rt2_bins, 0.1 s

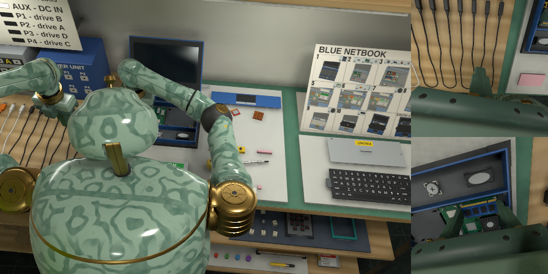R 523 74 874, 1 1 -100, 0 100 1, 66. L 405 269 968, 6 -1 -100, -17 -99 0, 0. Base. Camera -261 -186 1842, 60 2 -80, 8 -100 3

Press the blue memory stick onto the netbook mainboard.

0 128 128 126 128 128 128 124 128 128 128 128 128 128 255 128 128 128
